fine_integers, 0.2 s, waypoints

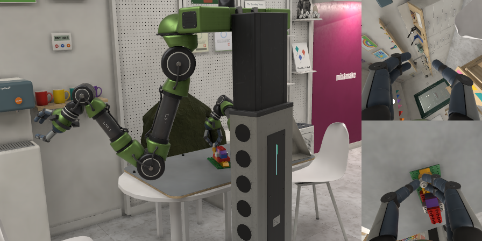R 482 -455 829, 0 -1 -100, -69 -72 1, 5, tips 0 -12 145, 12 9 146, -12 12 146. L 491 550 1113, 91 28 -29, -39 38 -84, 43, tips 0 31 145, 12 -29 146, -12 -29 146. Base. Camera -913 1263 1422, 68 -71 -20, -73 -68 -4
48224,-45525,82866,29048,-11719,74,498,0,-1177,14475,1151,863,14592,-1152,1199,14608,49058,54977,111288,-12033,14737,-5307,4279,0,3050,14535,1151,-2939,14628,-1152,-2939,14628,0,0,0

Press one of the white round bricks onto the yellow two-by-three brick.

48223,-45549,82802,29045,-11720,76,782,0,-1371,14476,1151,1121,14599,-1151,1456,14615,49084,54983,111259,-12041,14739,-5310,4307,0,3025,14555,1152,-2973,14634,-1151,-2973,14634,2,-9,-3
